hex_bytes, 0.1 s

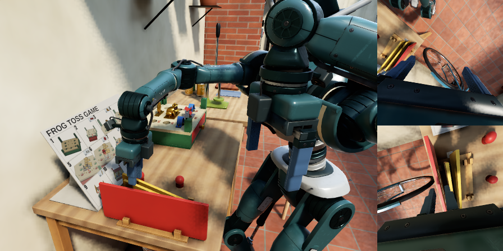R -141 389 530, -8 100 3, 28 0 96, 22. L 137 209 334, 0 100 -1, 24 0 -97, 110. Base. Camera 563, 0 40 91, 100 -1 0

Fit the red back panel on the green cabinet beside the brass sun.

7727F982B8077B9802CDF800800800800800800000800800800
